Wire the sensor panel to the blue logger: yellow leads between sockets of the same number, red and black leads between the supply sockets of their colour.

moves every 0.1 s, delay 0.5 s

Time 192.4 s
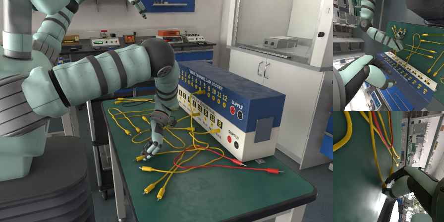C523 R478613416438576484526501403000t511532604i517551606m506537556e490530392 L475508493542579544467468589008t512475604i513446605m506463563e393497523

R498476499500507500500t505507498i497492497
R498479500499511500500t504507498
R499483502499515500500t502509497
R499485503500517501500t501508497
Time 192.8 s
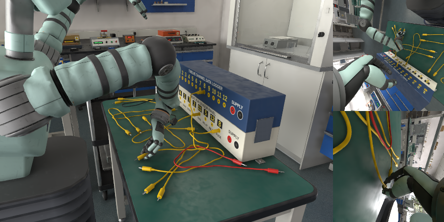C523 R479611416438577484526502403000t510532604i519549606m506537554e490527391 L475509494542579544467468589008t512475604i513446605m506463563e393497523

R498486502500518501500t500508497
R498488502499519500500m500500501
R499490503499519500500
R499492504500518500500
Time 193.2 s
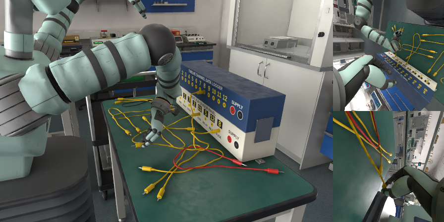C523 R478601417437577491516502401002t513530605i514550606m506538553e490521387 L475508494542579544467468589008t512475604i513446605m506463563e393497523

R500494504500518501500
R501496504500518501500t500509498e505503487
R501497504500518500500e504502489
R501497505500518500500e504502486
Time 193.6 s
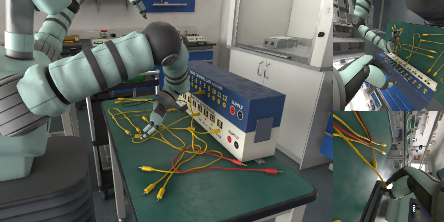C523 R478595419437577508488501401002t512529604i514550606m506538553e493520380 L475508494542579544467468589008t512475604i513446605m506463563e393497523

R500497505500519500500e504502485
R500497505500519500500t500509497
R501496505500518500500
R500497505500518501500
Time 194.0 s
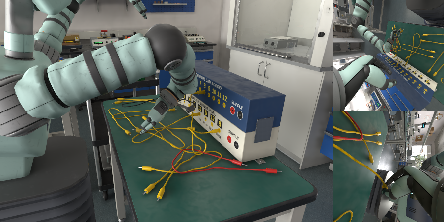C523 R478593422441577525461500408002t511529604i514550606m506538554e495521374 L475508494542579544467468589008t512475604i513446605m506463563e393497523

R500497505500518501500
R500498505500518500500
R501498505500518500500
R502499504500518500500
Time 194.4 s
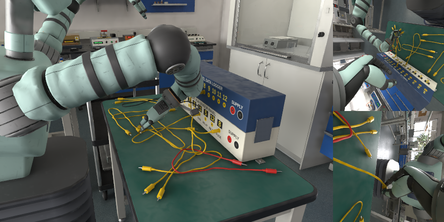C523 R479592425451577541436500423002t510530605i514550606m506538554e497521367 L475508494542579544467468589008t512475604i513446605m506463563e393497523

R502500504501519500500e500498486
R503500504501519500500
R504500504500518500500i501491497
R503501504500518501500i501492497
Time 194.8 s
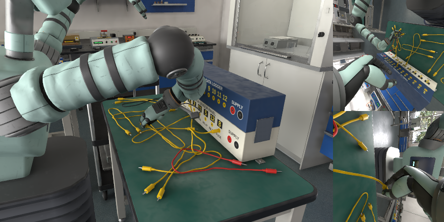C523 R480592429463577552418499443002t509530604i514550606m506538554e497521360 L475508494542579544467468589008t512475604i513446605m506463563e393497523

R503501505500518500500
R504501505500518500500
R504501504500518500500
R503501504501518500500
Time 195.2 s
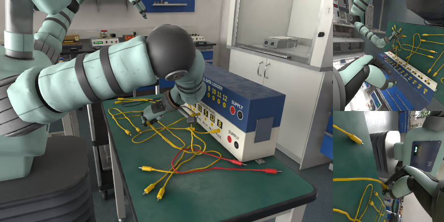C523 R482592431480577561405499469002t509530604i514550606m506538554e497520354 L475508493542579544467468589008t512475604i513446605m506463563e393497523

R503501505501518500500
R503501505500519500500
R504501505500519500500
R504501505500518500500
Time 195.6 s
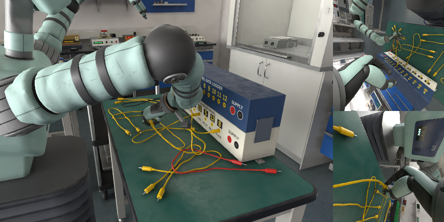C523 R485593434497577564400498497002t509530604i514550605m506538554e497520349 L475508494542579544467468589008t512475604i513446605m506463563e393497523

R505502504500518500500
R507502503501518500500
R508502503501518500500
R508503503500518500500
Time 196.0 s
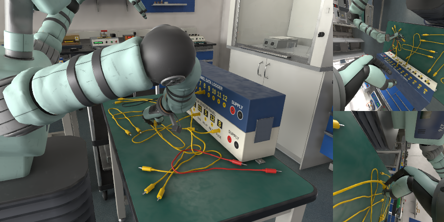C523 R487594436515577562403498525002t509530604i514550605m506538554e496519345 L475508493542579544467468589008t512475604i513446605m506463563e393497523

R508503503500518500500
R509503503501519500500
R509503503501519500500
R509503503500518500500
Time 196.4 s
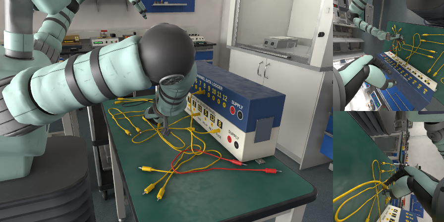C523 R490596438531577556414498551002t509530604i514550605m506538554e496519344 L475508494542579544467468589008t512475604i513446605m506463563e393497523

R509503503500518500500
R510503503500517499500i501491497
R512503504500515499500i501492498
R516503506501512500500
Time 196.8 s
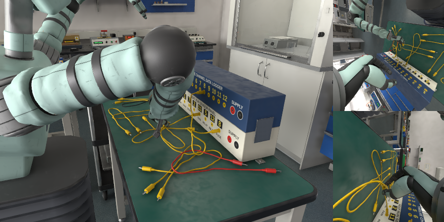C523 R495598440545577545432497573002t509530604i514550605m506538554e497520345 L475508494542579544467468589008t512475604i513446605m506463563e393497523

R520503507501508500500
R524502508501504500500
R526501509
R526501509
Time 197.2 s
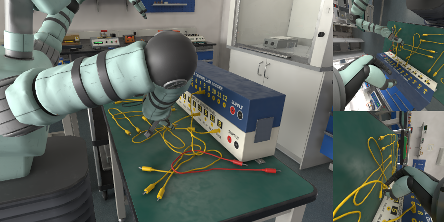C523 R500600441556577531454497589001t509530604i514550605m506538554e498522349 L475508493542579544467468589008t512475604i513446605m506463563e393497523

R525501509i501491497
R522500508t502510496i501489496
R518499507t502508497i501491497
R513499504t505507498
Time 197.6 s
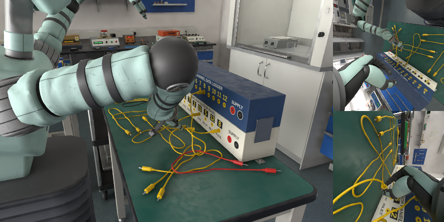C523 R509602444559577525466496594001t509530604i514550606m506538554e499525352 L475508494542579544467468589008t512475604i513446605m506463563e393497523

R508499502
R503499501501500500500
hold
hold
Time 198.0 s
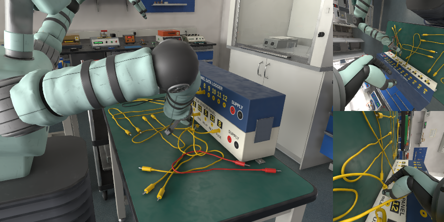C523 R521603448559577525466496594001t509530604i514550606m506538554e499526356 L475508494542579544467468589008t512475604i513446605m506463563e393497523

hold
R501498500500501499500
R504498501500503499500
R507498501500504499500
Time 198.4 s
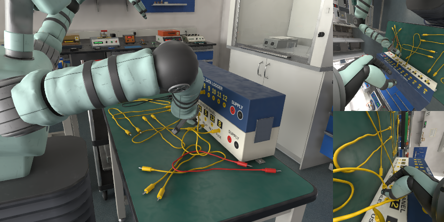C523 R525603450559577525466495594002t512529604i514550606m506538554e499527358 L475508494542579544467468589008t512475604i513446605m506463563e393497523

R509498502501503499500
R508498502501502499500
R506498502500501500500
R505498501
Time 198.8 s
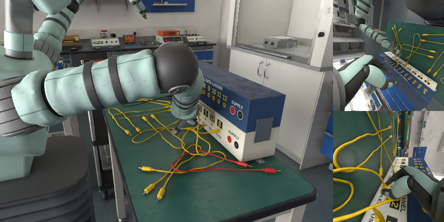C523 R526603450560576525467495594002t512529604i514550606m506538554e499527358 L475508494542579544467468589008t512475604i513446605m506463563e393497523

R503498501
hold
Rt501510497i501490497
Rt501512496i502488496m500500499
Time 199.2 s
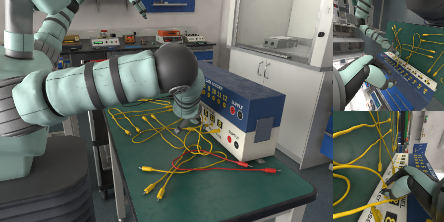C523 R529603451561576523471495596002t512529604i514550606m506538554e499528359 L475509494542579544467468589008t512475604i513446605m506463563e393497523

Rt501513496i502487495
Rt501516495i502485494
R502499499t501517494i502483493
R504499499
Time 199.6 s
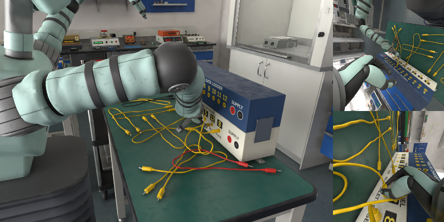C523 R531603451561576522471495596002t513529604i514550605m506538554e499528361 L475508494542579544467468589008t512475604i513446605m506463563e393497523

R506499500
R507499500
R507500500
R506500500
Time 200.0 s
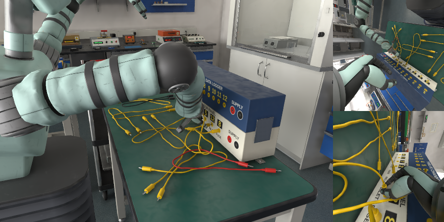C523 R531603451561576522471495596002t513529604i514549605m506538553e499528361 L475508494542579544467468589008t512475604i513446605m506463563e393497523

R506499500
hold
hold
hold
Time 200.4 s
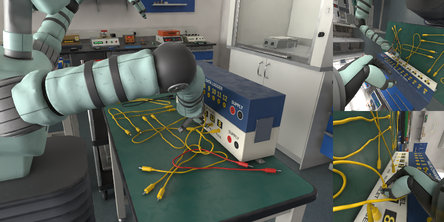C523 R532603452561576522471495596002t513529604i513549605m506538553e499528361 L475508494542579544467468589008t512475604i513446605m506463563e393497523

R502499499t500515495i502486495m500500501
R499499498t499507498i501494498m500500502
R499499498t499497500i500504500m500500505
Rt499493500i500507500m500499505
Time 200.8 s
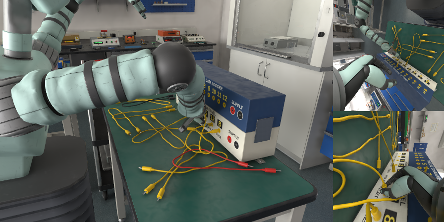C523 R533603452561576522471495596002t514529605i513549605m506538553e499528362 L474508493542579544467468589008t512475604i513446605m506463563e393497523

Rt499493500i499507500
Rt499493500m500500502
R497498498500501500500i500501500m500500502
R495499498500502499500
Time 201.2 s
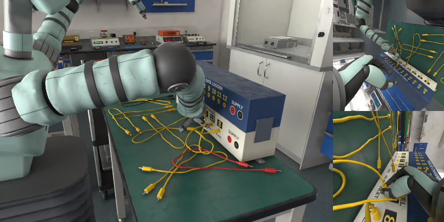C523 R532603452561576522471495596002t514529605i513549605m506538553e499528361 L475509494542579544467468589008t512475604i513446605m506463563e393497523

R494500498500503499500i500499500m499500502
R493500497501504500500
R493500497501503500500m500500502
R495500498500502499500t500501500
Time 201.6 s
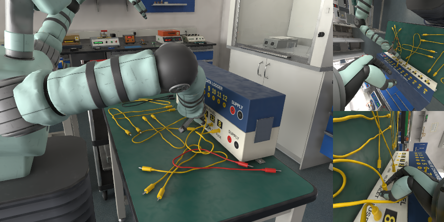C523 R533603452561576522471495596012t513522605i513557605m506537558e499528361 L475509494542579544467468589008t512475604i513446605m506463563e393497523

hold
R498499499t500502500m500500501
hold
hold
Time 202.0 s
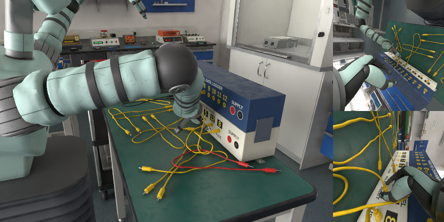C523 R530604451563575520476495597014t512520605i513556605m505537560e500529361 L475508494542579544467468589008t512475604i513446605m506463563e393497523

Rt500503500i500497500
Rt500505500i500495500
Ri500494500
Rt500505500i500494500
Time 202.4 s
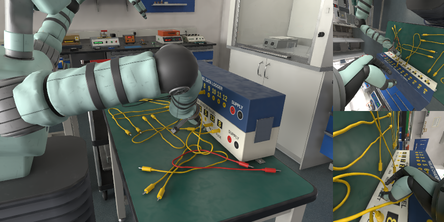C523 R529604451564575518477495597012t512522605i513556605m505537562e500529361 L475508494542579544467468589008t512475604i513446605m506463563e393497523

Rt500505500i501494500
Rt500505500i501494500
Rt500505500i501494500
Rt500502500
Rt501504498i501494497m500500499
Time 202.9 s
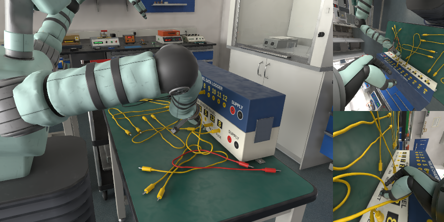C523 R529604451564575518477495597006t513526605i513552606m505537562e500529360 L475508494542579544467468589008t512475604i513446605m506463563e393497523

Rt501511497i502488496m500500497
Rt501514496i502487496
Rm500500497
Rm500500497
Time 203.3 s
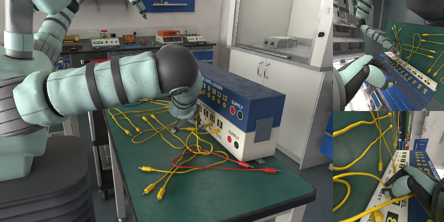C523 R529604451564575518477495597000t513530605i514547606m505537562e500529360 L475508494542579544467468589008t512475604i513446605m506463563e393497523

Rt501514495
Ri501487495m500500497
Ri502487495
Rm500500498
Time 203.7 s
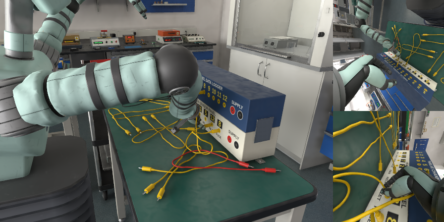C523 R529604451564575518477495597000t513529605i515543606m505537560e500529360 L475508494542579544467468589008t512475604i513446605m506463563e393497523

Rm500500498
hold
R501498499499499502500
R503497499499498504500t501513496m500501498
R505496501
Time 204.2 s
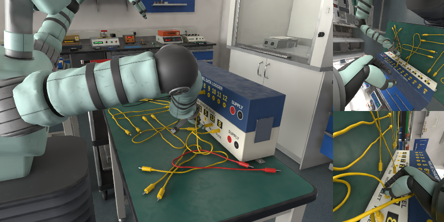C523 R529604451564575518477495597000t512531605i514544606m505537556e500529360 L475508494542579544467468589008t512475604i513446605m506463563e393497523

R507497502
R508498502
R509499503
R509499503
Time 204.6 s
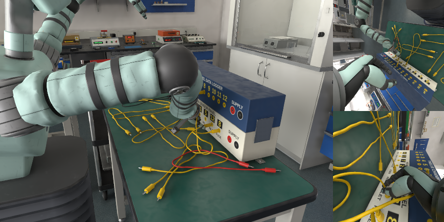C523 R529604451562576518477496597000t513532605i518543606m505537554e499528361 L475508493542579544467468589008t512475604i513446605m506463563e393497523

hold
hold
R503499500500500500500t497511496i498491496m500500501
R500498499t497504498i498498498m500499504
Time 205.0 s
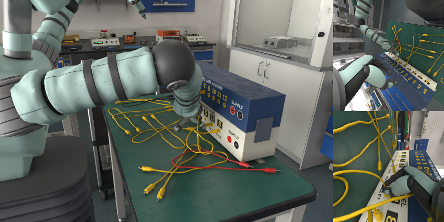C523 R530603451560578519476495597000t515532605i518542606m505538552e499527362 L474508493542579545467468589008t512475604i513446605m506463563e393497523

R500498499t497496499i498507500m500500505
Rt498493500i498512501m500499507
Rt498493500i498514501m500499506
Rt498493500i498512500m500500505
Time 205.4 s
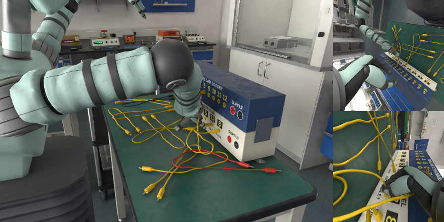C523 R531603451560578519476495597000t517532605i518542605m505538552e499527363 L474508493542579545467468589008t512475604i513446605m506463563e393497523

R497498499500500499500t498497500i498504500m500500502
R495498498501501498500t499500500i499499500m500500501
R495499498502502497500t500501500
R496499497501502497500
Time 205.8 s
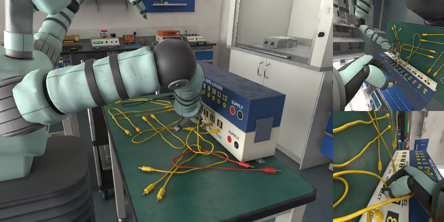C523 R530604451560578519476495597000t514529604i515546605m505537558e499527362 L475509494542579544467468589008t512475604i513446605m506463563e393497523

R496496498
R497494498
R496492498
R495491498
